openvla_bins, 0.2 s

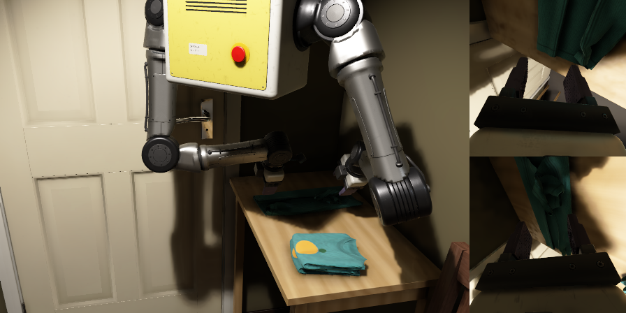R 335 80 1293, -15 48 87, 15 88 -45, 56. L 100 82 1323, -13 62 78, 18 78 -60, 57. Base. Camera 1438, 2 -93 -37

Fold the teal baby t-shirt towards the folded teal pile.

128 128 128 128 128 128 151 128 128 128 128 128 128 154 128 128 126
